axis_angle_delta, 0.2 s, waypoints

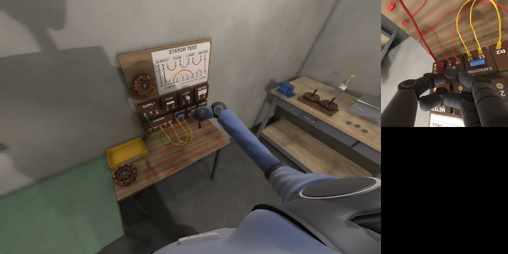R 832 -345 272, 70 -27 -66, 39 92 3, 0, tips 0 -10 173, 15 9 173, -15 -25 120. Base. Head -20 45. Camera 132 -35 930, 66 -23 -71, -34 -94 0

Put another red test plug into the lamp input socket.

position: 7.0 3.8 0.1; rotation: -0.09 0.04 1.00 7.5; gripper: 0.1; thumb: 0.0 1.8 -1.1; index: 0.0 -2.0 -1.1; middle: 0.0 0.0 0.0
base: 0.0 0.0 0.0
head: 0.5 -0.1
